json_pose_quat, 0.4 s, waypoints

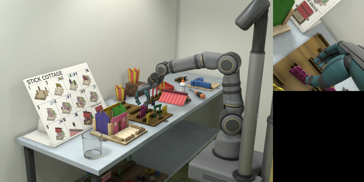R 501 51 75, 0 0 -100, 99 10 0, 30, tips 13 18 105, 18 61 105, 4 61 106. Base. Camera -380 1413 653, 53 -79 -30, -83 -56 0
{"arm": {"position": [0.501, 0.051, 0.075], "rotation": [0.001, -0.669, -0.743, 0.001], "gripper": 0.030, "thumb": [0.013, 0.018, 0.105], "index": [0.018, 0.061, 0.105], "middle": [0.004, 0.061, 0.106]}, "base": [0.000, 0.000, 0.000]}

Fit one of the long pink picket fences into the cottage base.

{"arm": {"position": [0.501, 0.051, 0.063], "rotation": [0.001, -0.670, -0.743, 0.002], "gripper": 0.029, "thumb": [0.013, 0.021, 0.105], "index": [0.018, 0.059, 0.105], "middle": [0.004, 0.059, 0.106]}}
